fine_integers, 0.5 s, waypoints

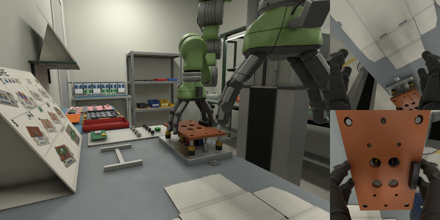R 353 77 77, 0 0 -100, -100 0 0, 117, tips 18 -67 147, 18 66 147, -18 66 147, -18 -67 147. L 404 398 173, 0 0 -100, 83 -56 0, 126, tips 18 74 147, 18 -74 147, -18 -74 147, -18 74 147. Base. Camera 661 585 228, -38 -91 -16, -92 39 -1
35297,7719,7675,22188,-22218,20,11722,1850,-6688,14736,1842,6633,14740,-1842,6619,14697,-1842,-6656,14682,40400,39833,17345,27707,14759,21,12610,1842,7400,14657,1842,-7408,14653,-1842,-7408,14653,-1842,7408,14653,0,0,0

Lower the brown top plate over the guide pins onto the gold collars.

35367,7756,5612,22194,-22218,18,10212,1850,-3103,14938,1842,1240,14637,-1842,1026,14397,-1842,-1056,14482,40375,39824,17357,27707,14760,24,12610,1842,7401,14657,1842,-7409,14653,-1842,-7409,14653,-1842,7409,14653,4,0,0
